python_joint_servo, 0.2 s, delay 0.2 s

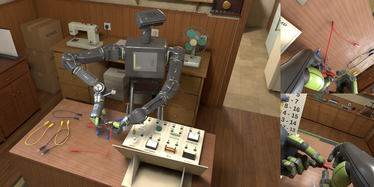R joints 99 57 -116 116 33 -51 111, 544 -212 905, 26 31 -92, 93 -32 16, 12, tips 18 28 107, 18 66 108, 6 43 72, -10 41 63, -22 41 56. L joints 75 -5 -76 36 115 -68 99, 549 -189 915, -30 -95 -9, -10 -6 99, 0, tips 15 -36 123, 16 -57 124, 7 -45 63, -10 -42 56, -22 -42 51. Torso joints 378. Base. Camera 1494 65 1827, -81 -6 -58, -8 100 1
right.servo_j([1.736, 0.992, -2.029, 2.023, 0.570, -0.895, 1.941])
right.gripper.move(0.012)
right.move_thumb(0.018, 0.028, 0.107)
right.move_index(0.018, 0.066, 0.108)
right.move_middle(0.006, 0.043, 0.072)
right.move_ring(-0.010, 0.041, 0.063)
right.move_little(-0.022, 0.041, 0.056)
left.servo_j([1.315, -0.096, -1.332, 0.625, 2.011, -1.195, 1.736])
left.gripper.move(0.000)
left.move_thumb(0.015, -0.036, 0.123)
left.move_index(0.016, -0.057, 0.124)
left.move_middle(0.007, -0.045, 0.063)
left.move_ring(-0.010, -0.042, 0.056)
left.move_little(-0.022, -0.042, 0.051)
torso.move(0.378)
base.move(0.000, 0.000, 0.000)

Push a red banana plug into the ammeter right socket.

right.servo_j([1.779, 1.094, -2.056, 2.016, 0.641, -0.816, 1.791])
right.gripper.move(0.013)
right.move_thumb(0.018, 0.027, 0.107)
right.move_middle(0.006, 0.044, 0.074)
right.move_ring(-0.010, 0.041, 0.065)
right.move_little(-0.021, 0.039, 0.060)
left.servo_j([1.322, -0.073, -1.357, 0.657, 2.035, -1.185, 1.744])
left.move_thumb(0.017, -0.055, 0.116)
left.move_index(0.019, -0.040, 0.117)
left.move_middle(0.007, -0.045, 0.062)
